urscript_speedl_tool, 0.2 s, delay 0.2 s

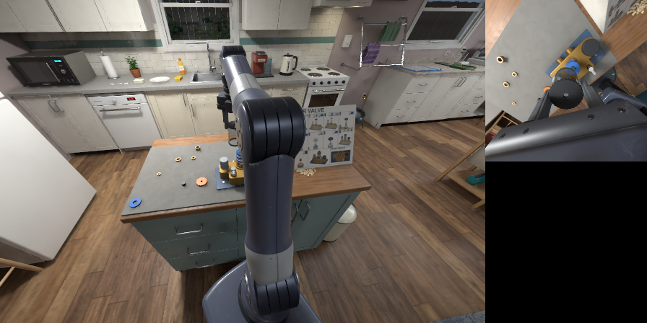R -30 320 557, -1 100 1, 95 1 -32, 57. Base. Camera 1499, 0 67 74, 100 0 0

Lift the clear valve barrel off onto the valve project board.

speedl(in_tool([-0.075, -0.121, 0.066, 0.00, -0.01, 1.77]), a=5)
rq_move(145)
set_base([0.000, 0.000, 0.00])
